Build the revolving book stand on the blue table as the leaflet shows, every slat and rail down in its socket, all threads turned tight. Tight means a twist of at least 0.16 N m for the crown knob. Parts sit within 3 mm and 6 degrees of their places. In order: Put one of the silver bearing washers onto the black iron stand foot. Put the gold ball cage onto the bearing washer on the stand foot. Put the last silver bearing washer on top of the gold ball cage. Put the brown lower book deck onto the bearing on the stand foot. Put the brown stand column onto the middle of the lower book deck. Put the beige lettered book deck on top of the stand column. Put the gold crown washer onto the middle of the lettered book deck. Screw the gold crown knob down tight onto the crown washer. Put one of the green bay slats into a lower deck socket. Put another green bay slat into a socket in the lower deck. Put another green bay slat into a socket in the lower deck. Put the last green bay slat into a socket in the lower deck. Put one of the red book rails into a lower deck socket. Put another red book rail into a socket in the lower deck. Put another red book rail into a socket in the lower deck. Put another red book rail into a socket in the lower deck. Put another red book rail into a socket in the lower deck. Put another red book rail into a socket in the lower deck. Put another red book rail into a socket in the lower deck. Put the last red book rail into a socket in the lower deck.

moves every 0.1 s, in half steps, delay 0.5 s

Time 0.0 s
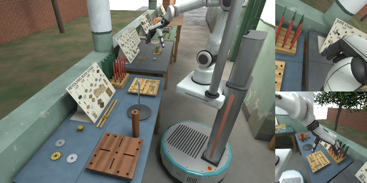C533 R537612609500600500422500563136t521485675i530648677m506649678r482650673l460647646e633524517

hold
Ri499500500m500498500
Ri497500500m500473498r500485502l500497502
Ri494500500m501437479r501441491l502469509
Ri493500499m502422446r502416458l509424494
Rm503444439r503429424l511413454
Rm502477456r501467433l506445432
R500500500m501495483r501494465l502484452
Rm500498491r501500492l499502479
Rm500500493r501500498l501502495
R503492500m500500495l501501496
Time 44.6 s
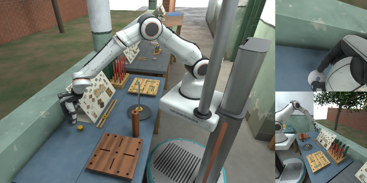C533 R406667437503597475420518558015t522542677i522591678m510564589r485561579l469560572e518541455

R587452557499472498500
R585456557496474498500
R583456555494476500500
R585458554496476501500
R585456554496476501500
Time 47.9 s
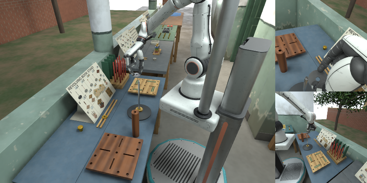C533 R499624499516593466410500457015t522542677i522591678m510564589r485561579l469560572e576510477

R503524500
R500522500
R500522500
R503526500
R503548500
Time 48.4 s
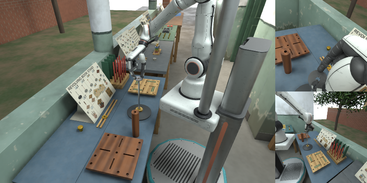C533 R502627492516593466410500457015t522542677i522591678m510564589r485561579l469560572e579509474

R502570499
R502588499
R503596500
R503600500
R502602499
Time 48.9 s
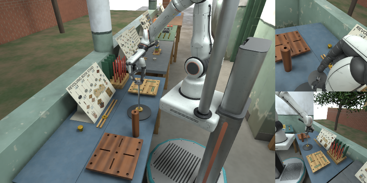C533 R502634492516593466410500457015t521541677i522590678m510564589r485561579l469560572e576510477

R500602500
R501602502503500503500
R503590500
R503576500
R500550500
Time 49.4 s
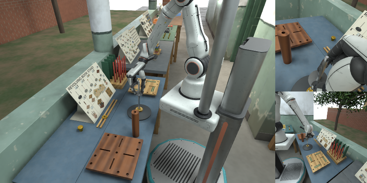C533 R502658492517592465410500457014t521542677i522590678m510564589r485561579l469560572e561516492

R502528499
hold
hold
R501498502
hold
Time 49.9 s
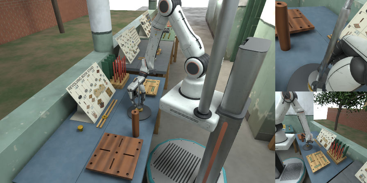C533 R502684492517592465410500456014t521542677i522590678m510564589r485561579l469560572e545530508

hold
hold
Rt502517495i502483495m499499501r500499501l501499501
Rt501508497i501493497m499500503r500499502l502497504
Rt500498499i499503499m499499508r500498507l501498507
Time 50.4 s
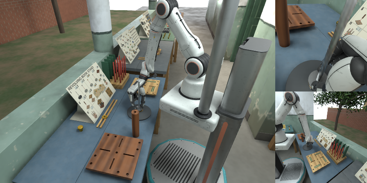C533 R502687492516593466410500457014t521541677i522590678m510564589r485561579l469560572e543532510

Rt500494500i499507500m500499510r500498508l501498507
Rt500494501i499508501m500499507l500499505
Ri499504501
Rt500499500m500500503r500500503l500500502
Ri500499500m500500503l500500502
Rm500500503r500500503l501500502
R502498499m500500503r500500503l501500502
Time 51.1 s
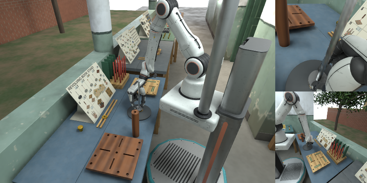C533 R502687492516593466410500457017t521540676i522593677m509562596r486559586l470557578e543532510

R498496504m500500503r500499502
R495494512m500500503r500499502l500499502
R486480533
R472458557
R453450568l501500500
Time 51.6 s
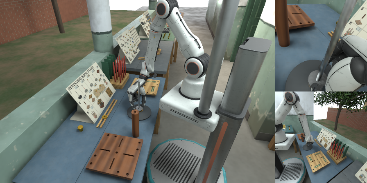C533 R502687492516593466410500457023t521536676i521598678m509562602r486558591l469556583e543532510

R432464565
R427480554
R440492535
R462496517
R484498506
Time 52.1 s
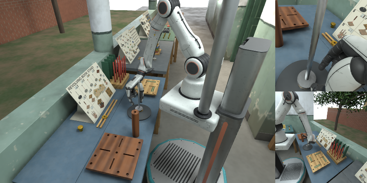C533 R497681501516593467410500457023t521536676i521598678m509562605r486557594l469555585e545531510

hold
hold
Rt500498501i500502501m500500502
Rt500488502i501513502m499501516
Rt500471503i504530503m497513545
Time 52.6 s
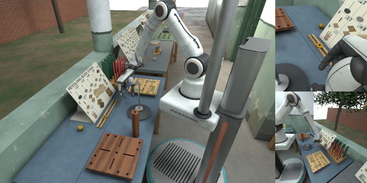C533 R482677511517593466410500456023t521536676i521598678m509562605r486557594l470555585e541534512

Rt500462500i509541499m496559566
Rt500462497i508535496m497575553
Rt500475496i508521496m502564525
Rm504533503
Rm503517500
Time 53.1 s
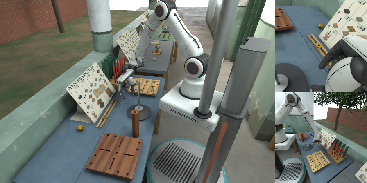C533 R482678511516593466410500457033t521529678i522606680m509561615r486557594l470555585e541534512

hold
B498498500
B492492500
B484484501
B476476501
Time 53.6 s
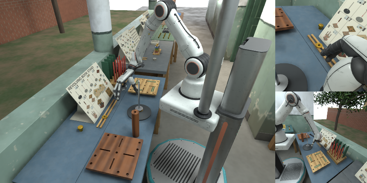C533 R482678511516593466410500457136t521485675i533648677m508642678r486557594l470555585e541534512

B469469501
B463463501
B459459501
B456455501
B454454501
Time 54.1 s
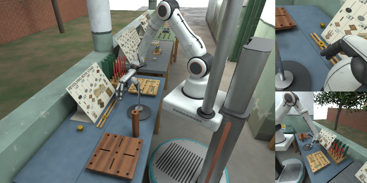C533 R489678512516593466410500456136t521484675i533648677m509649678r486557594l470555585e546534512

B454455501
B457457501
B461460502
B466465501
B471471501
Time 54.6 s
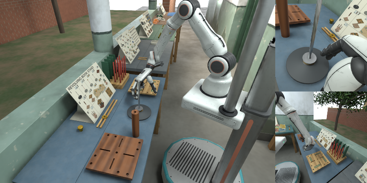C533 R519677515516593466410500456136t521484675i533648677m509649678r486557594l470555585e575534515

B478479501
B486487500
B495494500
hold
hold
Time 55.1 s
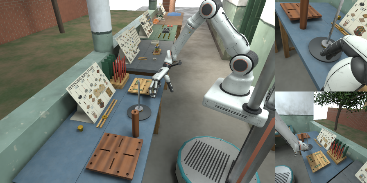C533 R550677518516593466410500456136t521484675i533648677m509649678r486557594l470555585e606534519

hold
hold
R493498477504488502500t500507502i500497501m500497500
R483500452505474503500t500513502i500491501m500492500
R474500433508464504500t500515501i500488500m500488500
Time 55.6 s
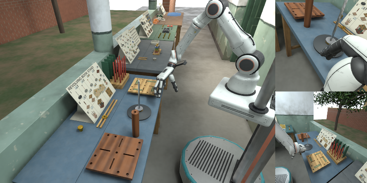C533 R556678519516593466410500456136t521484675i533648677m509649678r486557594l470555585e615534520

R474500425511460504500t500511500i500491499m500488500
R473500421512458505500t500508499i500491499m500488500
R473500421512458505500t500510500i500489500m500488500
R473500421512460505500t500512500i500487500m500488500
R473500421512460508500t500512500i501487500m501488500
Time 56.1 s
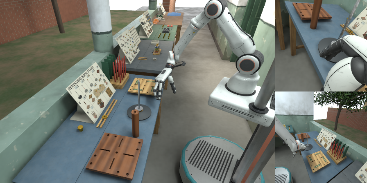C533 R554678512519594471417500445127t521494677i533640679m508644678r486557594l470555585e613534517

R475500421512460508500t500510500i501488500m501488500
R474500423514462507500t500509500i500488500m500488500
R475502421515462508500t500509500i500488500m500488500
R477502420513462510500t500509500i500488500m500488500
R475500421513462510500t500509500i500490500m500489500
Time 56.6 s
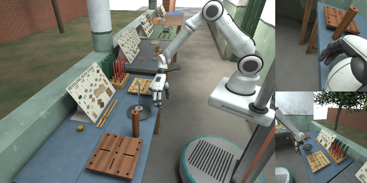C533 R546679492523597493445507417091t521511677i533622678m508624678r486557594l470555585e604534503

R477500423513462510500t500509500i500495500m500495500
R478500422513460512500t500499500i500499500m500499500
R478502422513462512500t500504499i500496500m500496499r500500499l500500499
R478502422513462512500t500501500i500499500m500498500r500499500l500500501
R478502424513462512500t500505500i500499500m500498500r500500499l500500499
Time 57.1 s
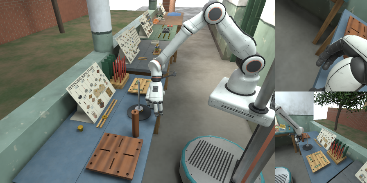C533 R538680471515598514479517404057t521525677i534603678m509605678r486557594l470555585e598534487

R479500423513462512500t501511498i499496499m500496499r500500497l500501497
R479502423512462514500t500501500i499500500m500499500r500500501l501500500
R478502424512460514500t500499500i500502500m500501500r500500501
R479502426512460514500r500500502l500500502
R481502427510462515500
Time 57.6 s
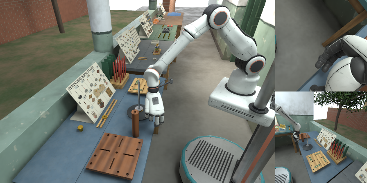C533 R530681450496595531513531406046t521532676i534598678m509599678r486557593l470555585e596537471

R479502426510462515500
R481504427510460515500
R479504429509460514500
R477502430508460512500
R477502430506460513500
